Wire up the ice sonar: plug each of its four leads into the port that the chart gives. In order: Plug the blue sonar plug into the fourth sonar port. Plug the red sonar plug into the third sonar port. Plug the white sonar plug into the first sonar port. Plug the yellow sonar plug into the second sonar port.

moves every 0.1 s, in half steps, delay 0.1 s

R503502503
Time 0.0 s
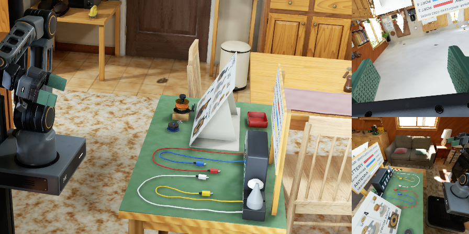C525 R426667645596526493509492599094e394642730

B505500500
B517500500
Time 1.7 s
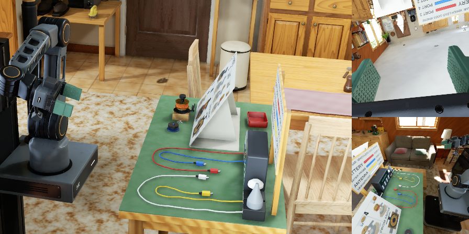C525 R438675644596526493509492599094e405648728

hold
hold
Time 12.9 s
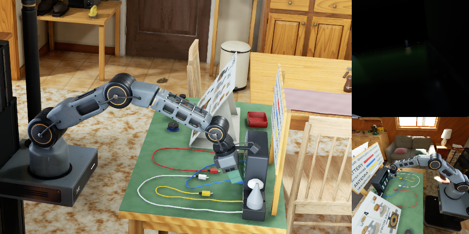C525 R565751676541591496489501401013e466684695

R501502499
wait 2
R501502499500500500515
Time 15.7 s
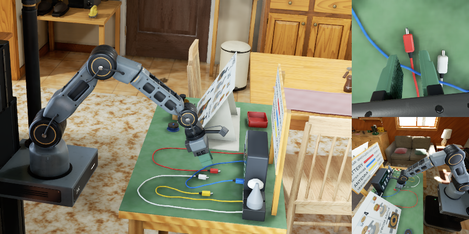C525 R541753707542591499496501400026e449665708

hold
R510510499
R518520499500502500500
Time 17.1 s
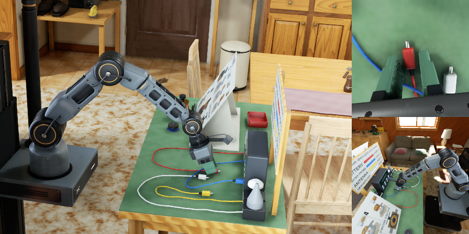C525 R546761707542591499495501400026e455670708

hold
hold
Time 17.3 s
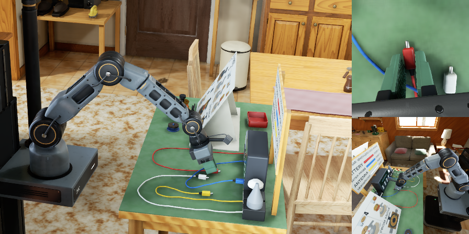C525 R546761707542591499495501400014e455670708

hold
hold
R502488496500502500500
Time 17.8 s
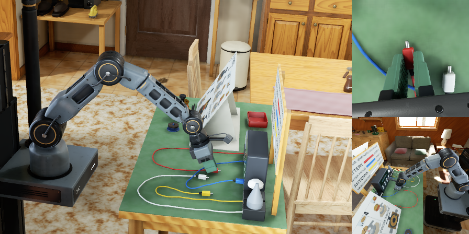C525 R546759706542591498494501400013e455670708

R537460437500506500500
R550474422500508500500
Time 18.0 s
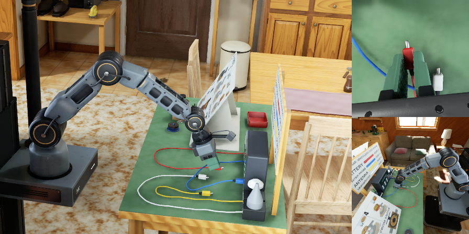C525 R549754702542591498493501400013e454670707

R555488421500508500500
R548498443
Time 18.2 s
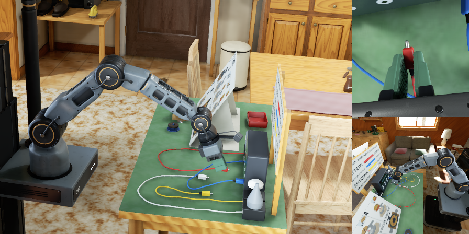C525 R555752693541591497490501401013e457672704

R535500470
R519500491
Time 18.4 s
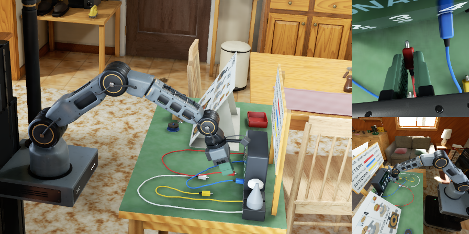C525 R559751688541591496489501401013e461676701

hold
hold
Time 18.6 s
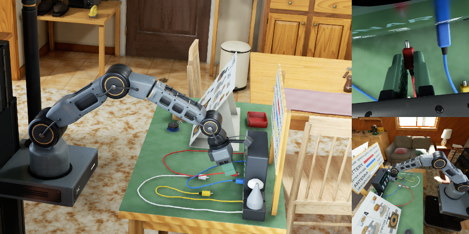C525 R561751688541591496489501401013e462678700

hold
R507502502499500499500
R514502500
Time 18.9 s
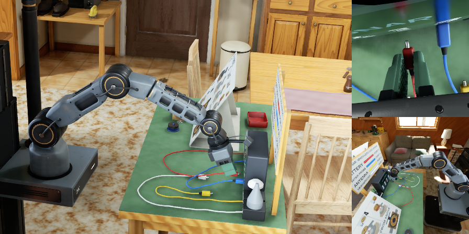C525 R561751688542591496488501401013e462678700

R517504498
R516504496
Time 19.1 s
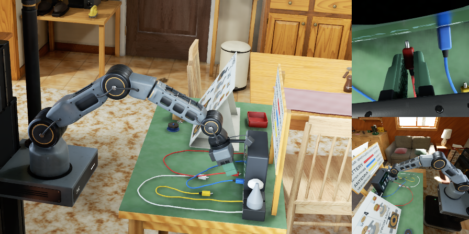C525 R562751688542591496488500401013e463679700

R517502498
R518500499
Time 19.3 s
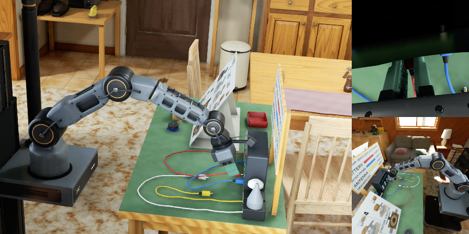C525 R564751687542591496488500401013e464681700

R521502496
R524502496
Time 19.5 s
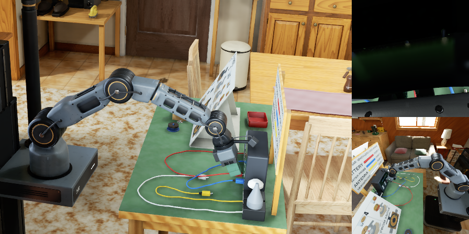C525 R565751687541591496489500401013e465683700

hold
hold
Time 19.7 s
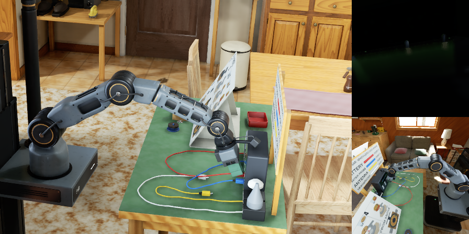C525 R567751687541591496489501401013e467684700

R510502499
R504502499
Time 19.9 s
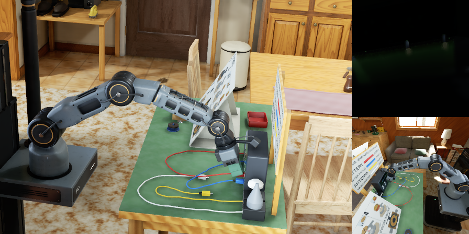C525 R567751687540591496489501401013e467685700

R501502499
R499502499
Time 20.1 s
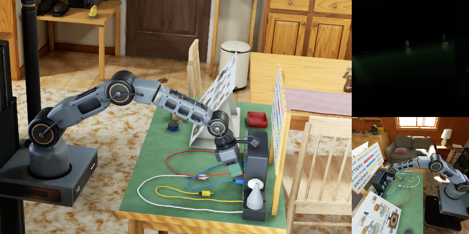C525 R567751687541591496489500401013e466684700

hold
R499502499
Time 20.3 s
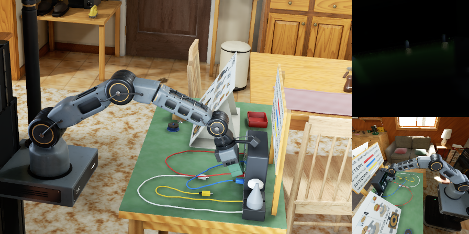C525 R567751687542591496489501401013e466683700

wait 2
R499502499500500500515
R499502499500500500513
hold
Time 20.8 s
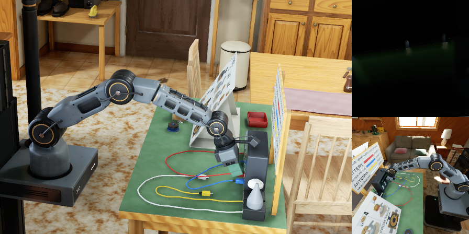C525 R567751687542591496489501401013e466683700

hold
hold
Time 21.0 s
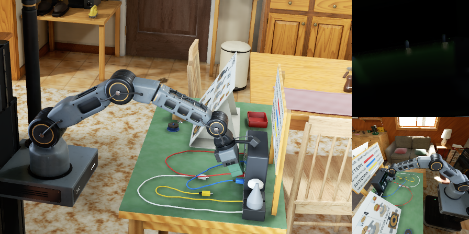C525 R567751687542591496489501401014e466683700

hold
hold
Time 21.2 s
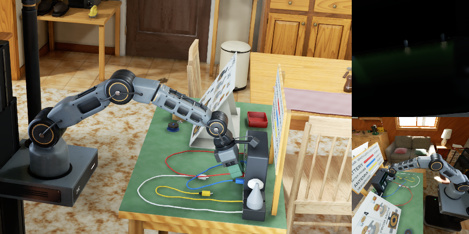C525 R566751687542591496489501401026e466683700

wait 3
R489492503
R474482505500502500500
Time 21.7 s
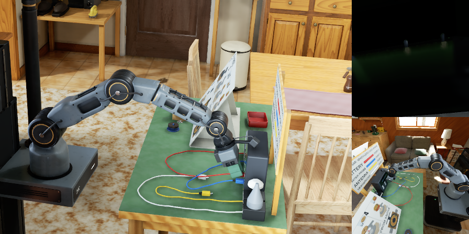C525 R566751687542591496489501401026e466683700

R447476511
R423478518500504500500
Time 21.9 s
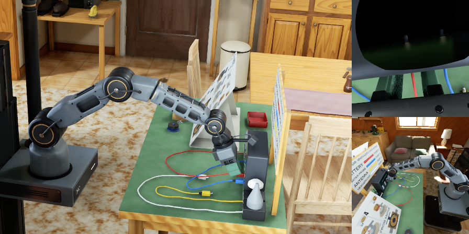C525 R564749687542591495488501401026e463680700

R403486526500506500500
R394498531501506501500
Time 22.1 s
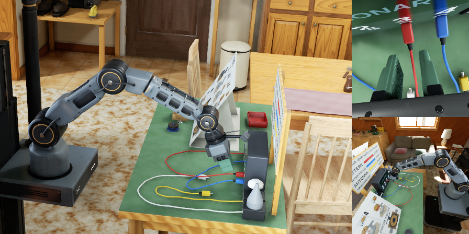C525 R556747689542590495487500401026e457673701

R400520531500506503500
R413534527500506503500
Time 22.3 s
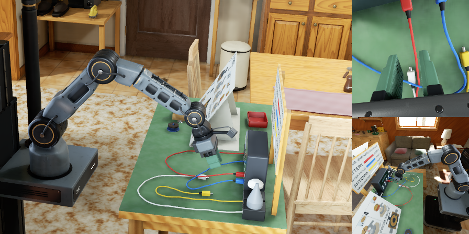C525 R545746692542590494485501401026e449665703

R440538518
R466532510501502501500
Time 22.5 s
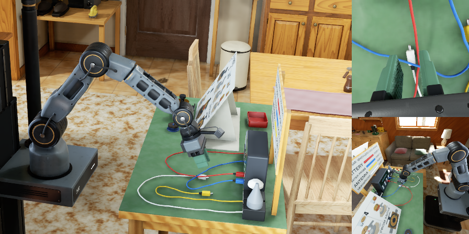C525 R535749695542591493482500402026e444661705

R486520505
hold
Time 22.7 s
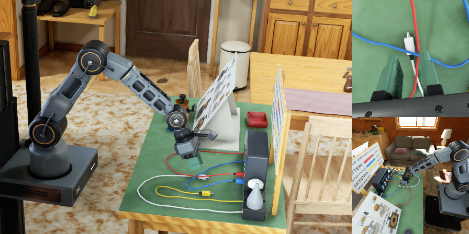C525 R531752696541591493482501402026e442661705

hold
hold
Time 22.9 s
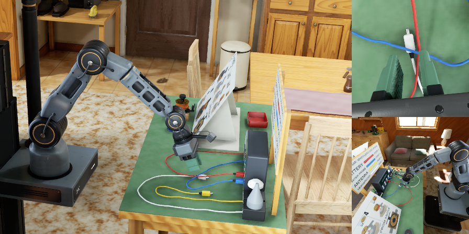C525 R531753697541591493482501402026e442661705

R511502500
R525502501
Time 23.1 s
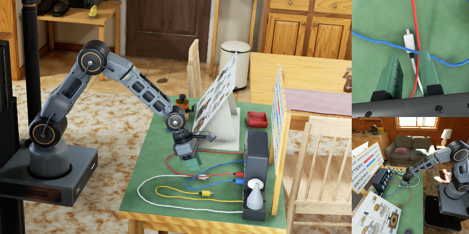C525 R531753697541591493482501402026e442661705

R548502501
R564504503
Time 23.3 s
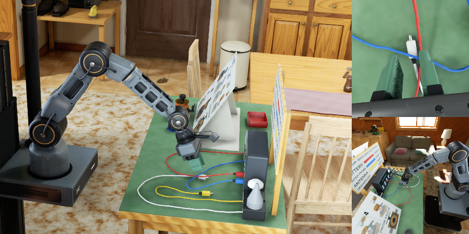C525 R534753697541591493482501402026e444662705

R562512505
R549518503
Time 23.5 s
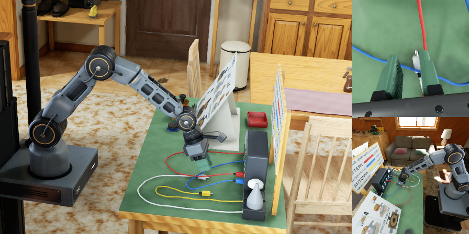C525 R542753697541591493482501402026e449665705

R526524495
R506528486
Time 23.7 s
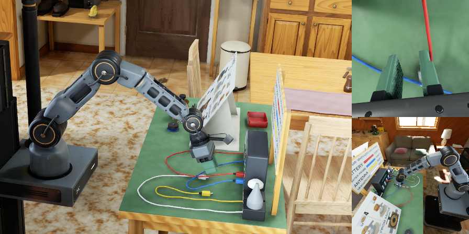C525 R546755697541591493482501402026e453668705

R496526482
R492522483
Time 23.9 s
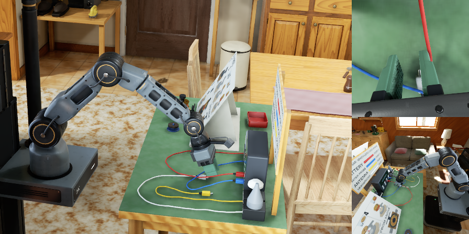C525 R546758696541591493482501402026e455670705

R480516494
R467510503
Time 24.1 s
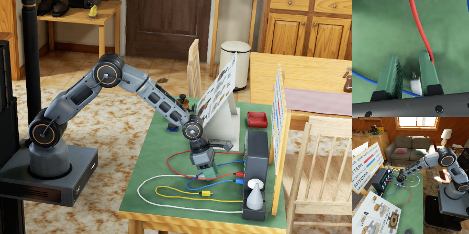C525 R545760694541591493481501402026e455670704

R462502506
R462502506
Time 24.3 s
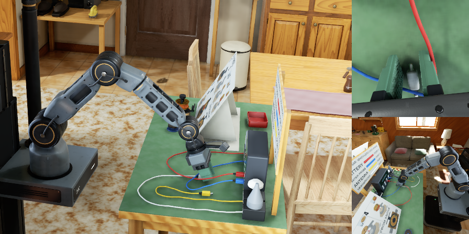C525 R541761695541591493482501402026e453669704

R467502506
R473502506
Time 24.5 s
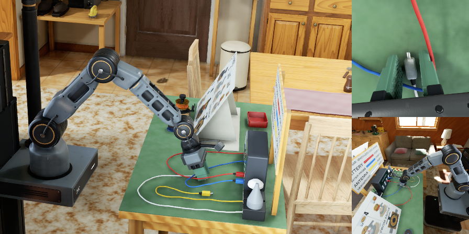C525 R537761695541591493482501402026e451667704

hold
R494502500
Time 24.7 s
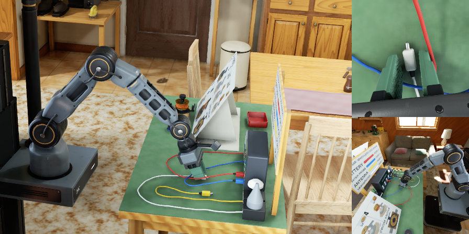C525 R535761696541591493481501402026e449665705

hold
R500502500500500500474
hold
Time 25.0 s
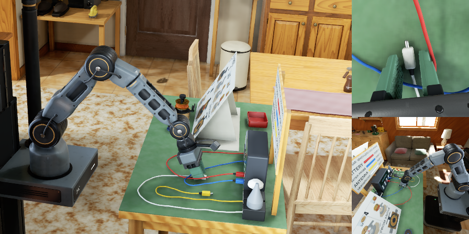C525 R535761696541591493482501402026e448665705

hold
hold
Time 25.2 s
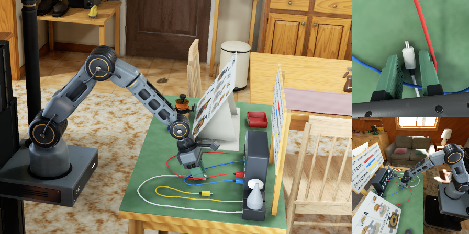C525 R535761696541591493481501402022e449665705

hold
hold
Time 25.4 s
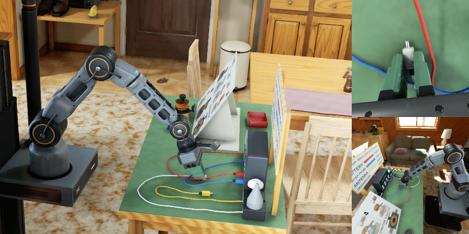C525 R535761696541591493482501402013e449665705

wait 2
R500488500
R500470500
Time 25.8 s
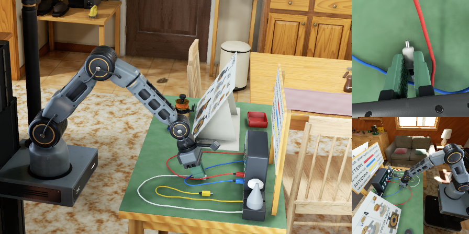C525 R535761696541591493482501402013e449665705

R504440502
R513424507500498500500
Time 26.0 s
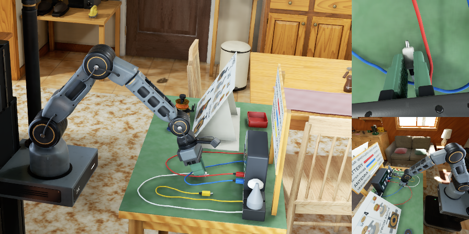C525 R535756696541591493482501402013e447664705

R542436524500496500500
R574464543500494500500
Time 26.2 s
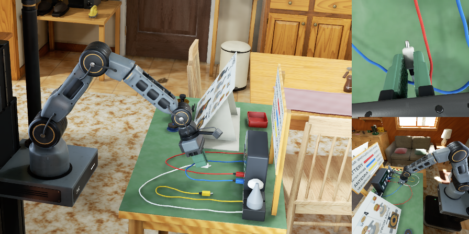C525 R537747697542591493483501402013e444662705

R593488555499494501500
R595498556500494500500
